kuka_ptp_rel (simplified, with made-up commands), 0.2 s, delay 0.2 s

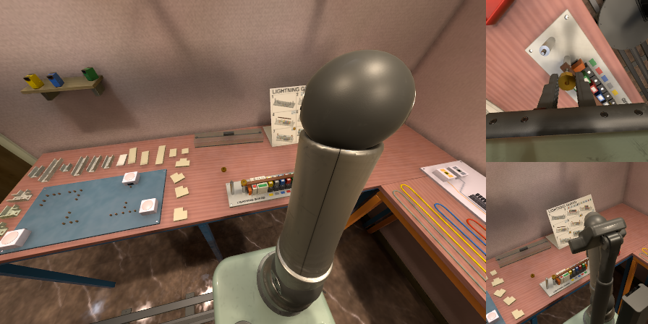R joints -9 12 -45 121 11 51 -98, 375 -209 119, 0 0 -100, -83 56 0, 23. Torso joints 474. Base. Head -12 49. Camera 9 134 633, 65 -13 -75, -20 -98 0

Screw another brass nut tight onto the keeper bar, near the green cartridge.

PTP_REL {A1 0.63, A2 0.88, A3 0.49, A4 0.50, A5 0.93, A6 -1.11, A7 -0.86}
GRIP(0.4)
